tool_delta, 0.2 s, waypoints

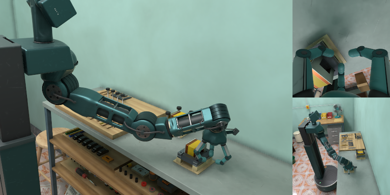R 285 619 938, 0 100 1, -23 1 -97, 41, tips 0 -29 136, 25 15 136, -25 14 137. Base. Camera 665, 2 36 93, 100 -5 0

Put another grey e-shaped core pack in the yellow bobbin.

R504502504500500500502t500498501i499499500m498502502 B500500500
